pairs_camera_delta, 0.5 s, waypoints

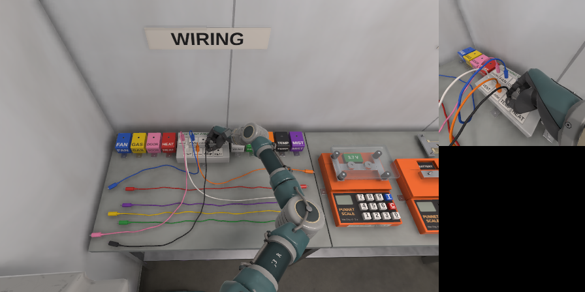R -41 4 999, -56 63 54, -40 -78 49, 1, tips 15 36 124, 17 59 125, 7 45 62, -10 43 56, -22 41 51. Base. Camera 910, 1 -54 -84

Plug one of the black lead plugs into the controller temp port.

position x=+1 y=+7 z=+7 rotation rx=-0.2 ry=+0.1 rz=-0.1 grip=-1 thumb thumb_x=+5 thumb_y=+30 thumb_z=-14 index index_x=+5 index_y=-31 index_z=-16 middle middle_x=+0 middle_y=+0 middle_z=+0 ring ring_x=+0 ring_y=+0 ring_z=+0 little little_x=+1 little_y=-1 little_z=+1 | base forward=+0 left=+0 turn_left=+0.0
